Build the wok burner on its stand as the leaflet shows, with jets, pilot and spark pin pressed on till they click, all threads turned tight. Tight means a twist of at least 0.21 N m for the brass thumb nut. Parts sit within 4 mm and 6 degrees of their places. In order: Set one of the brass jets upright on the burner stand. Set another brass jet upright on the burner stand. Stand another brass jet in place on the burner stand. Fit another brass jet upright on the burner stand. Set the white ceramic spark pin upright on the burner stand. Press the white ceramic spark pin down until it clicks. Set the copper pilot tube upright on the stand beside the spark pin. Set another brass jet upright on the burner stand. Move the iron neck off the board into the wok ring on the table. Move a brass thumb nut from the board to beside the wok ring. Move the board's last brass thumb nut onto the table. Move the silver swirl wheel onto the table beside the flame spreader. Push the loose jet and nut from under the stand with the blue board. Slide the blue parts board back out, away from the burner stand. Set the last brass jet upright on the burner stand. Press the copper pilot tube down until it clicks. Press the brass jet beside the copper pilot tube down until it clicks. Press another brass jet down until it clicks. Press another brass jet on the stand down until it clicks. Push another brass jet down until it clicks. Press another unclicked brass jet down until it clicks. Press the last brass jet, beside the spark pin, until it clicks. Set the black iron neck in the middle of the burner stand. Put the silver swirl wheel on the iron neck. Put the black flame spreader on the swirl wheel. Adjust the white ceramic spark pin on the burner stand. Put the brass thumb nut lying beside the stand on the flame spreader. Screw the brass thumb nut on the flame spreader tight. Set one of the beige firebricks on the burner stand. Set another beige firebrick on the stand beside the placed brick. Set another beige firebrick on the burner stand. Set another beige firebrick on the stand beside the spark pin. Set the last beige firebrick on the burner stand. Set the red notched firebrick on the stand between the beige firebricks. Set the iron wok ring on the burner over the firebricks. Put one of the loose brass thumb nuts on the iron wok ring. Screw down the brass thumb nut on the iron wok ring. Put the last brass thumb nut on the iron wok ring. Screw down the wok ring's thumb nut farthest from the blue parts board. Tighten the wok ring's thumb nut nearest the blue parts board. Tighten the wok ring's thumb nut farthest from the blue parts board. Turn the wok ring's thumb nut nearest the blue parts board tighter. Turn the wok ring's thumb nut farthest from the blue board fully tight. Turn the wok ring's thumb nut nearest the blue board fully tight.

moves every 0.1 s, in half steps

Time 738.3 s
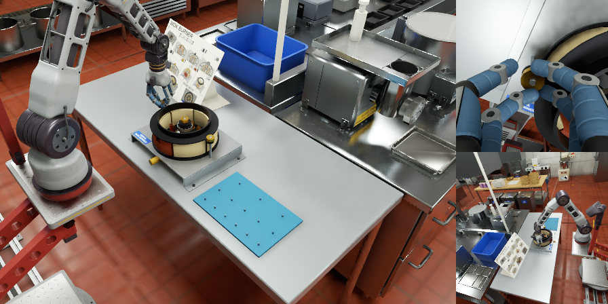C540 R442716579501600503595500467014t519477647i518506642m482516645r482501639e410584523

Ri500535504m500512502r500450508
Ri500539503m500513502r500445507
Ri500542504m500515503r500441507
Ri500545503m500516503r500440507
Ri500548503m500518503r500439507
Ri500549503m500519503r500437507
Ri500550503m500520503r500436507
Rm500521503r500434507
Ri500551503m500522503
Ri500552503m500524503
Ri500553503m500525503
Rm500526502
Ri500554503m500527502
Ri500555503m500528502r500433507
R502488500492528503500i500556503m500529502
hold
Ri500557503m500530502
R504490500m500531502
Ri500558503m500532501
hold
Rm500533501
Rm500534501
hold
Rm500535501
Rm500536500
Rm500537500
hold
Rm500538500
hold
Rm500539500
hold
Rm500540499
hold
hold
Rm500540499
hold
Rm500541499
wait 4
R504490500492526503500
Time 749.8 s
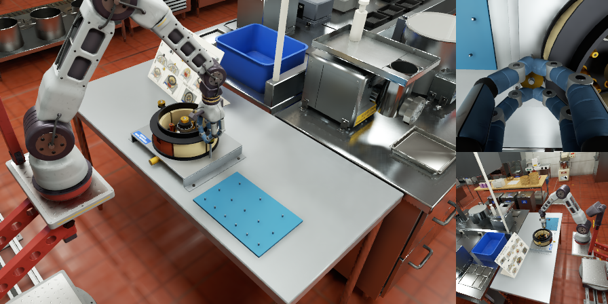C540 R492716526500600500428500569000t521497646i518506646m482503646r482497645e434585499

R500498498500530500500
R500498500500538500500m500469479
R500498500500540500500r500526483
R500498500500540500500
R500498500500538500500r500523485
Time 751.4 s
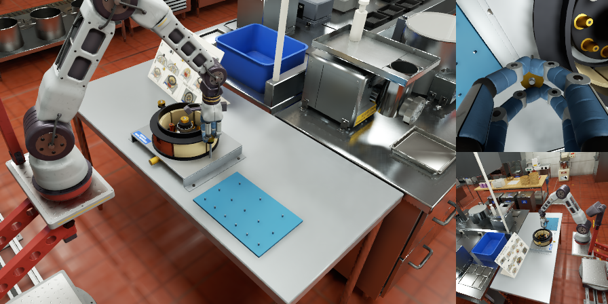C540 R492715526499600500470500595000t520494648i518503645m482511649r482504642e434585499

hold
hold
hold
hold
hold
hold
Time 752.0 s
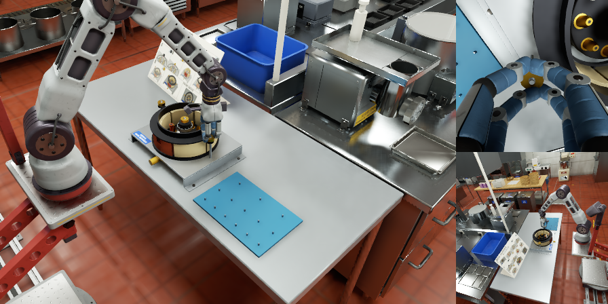C540 R492715526499600500471500596000t520494648i518503645m482511649r482504642e434585499

R500496500502522498500
R500496500502536498500
R500496500500542498500
R500496500500542498500r500519486
R500496500502532498500
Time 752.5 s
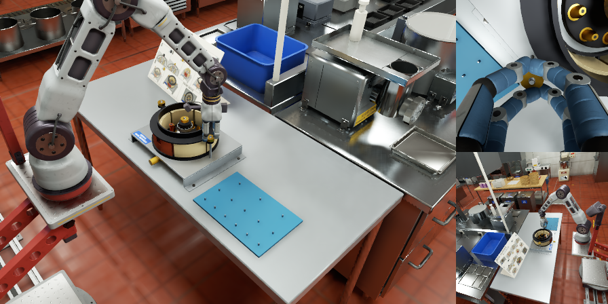C540 R492715526499600499490501600000t520494648i518502645m482511649r482504642e434585499

hold
hold
hold
hold
hold
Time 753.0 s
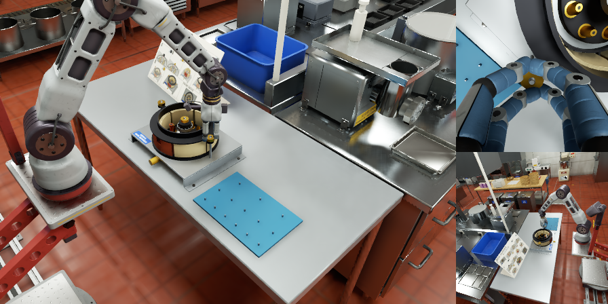C540 R492715526498600500494500600000t520494648i518502645m482511649r482504642e434585499

hold
hold
hold
hold
hold
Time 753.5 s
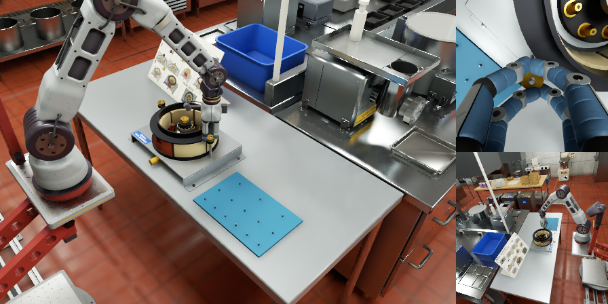C540 R492715526499600500495500600000t520494648i518503645m482511649r482504642e434585499

hold
R500496500500522498500
R500496500500534498500
R500496500500540496500
R500496500502542496500
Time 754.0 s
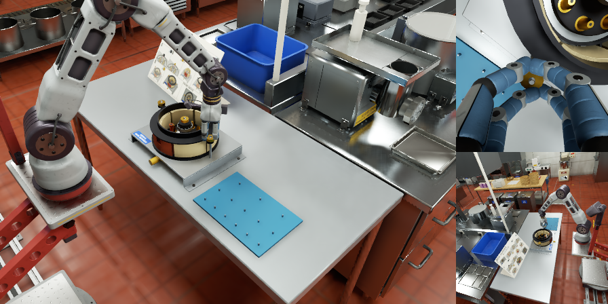C540 R492715526499600500511501599000t520494648i518503646m482511649r482503642e434585499

R500496500502528498500
R500496500500514498500
hold
hold
Rm500462476
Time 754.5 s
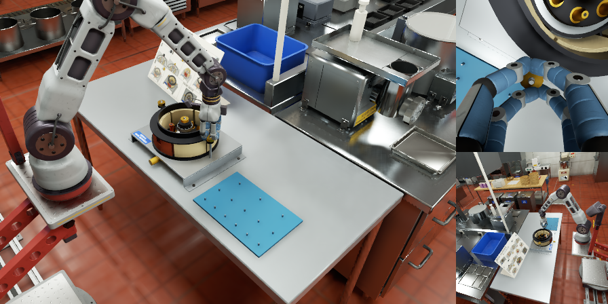C540 R492715526500600500522500598000t520494648i518503646m482509648r482502643e434585499

hold
hold
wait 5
R500498500500512500500
R500498500500522500500
hold
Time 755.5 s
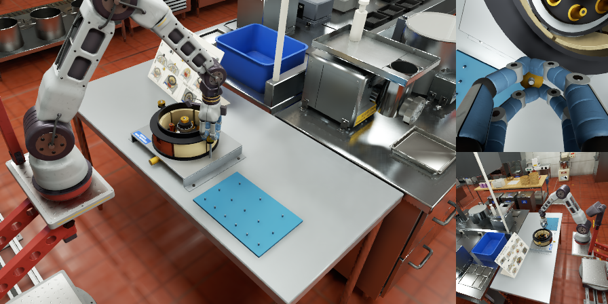C540 R492715526499600500527500596000t520494648i518502645m482511649r482503642e434585499

hold
hold
hold
hold
R500496500500510498500
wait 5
R500496500500520498500
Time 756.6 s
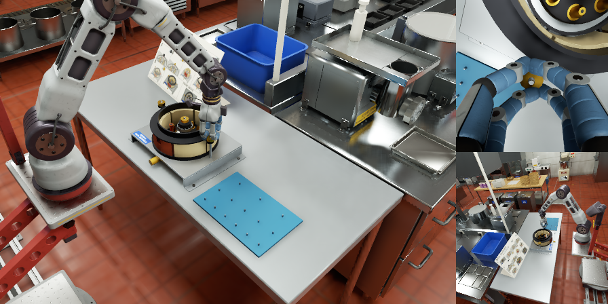C540 R492715526499600500528500596000t520494648i518502645m482511649r482503642e434585499

R500496500500528498500
R500496500500524496500i500474482
Rr500519487
hold
hold
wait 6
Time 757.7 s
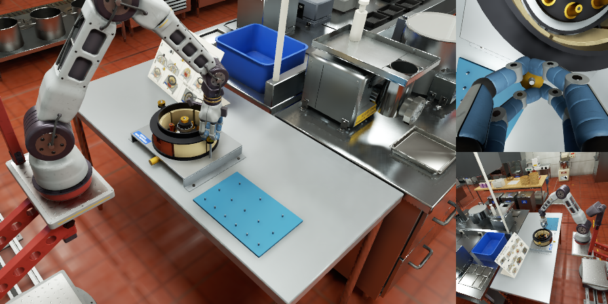C540 R492715526497600501533500594000t520493648i518502645m482512649r482504641e435586498

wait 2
Rt498524486i500476483m500461477r500516489
Rt498512492i500490492m500476487r500503497
Rt498493497i500510499m500499495r500483503
Rt498485498i500521501m500510497r500473505
R498494500t499486500i500524502r500469507
Ri500529503r500464508
Ri500532504r500458510
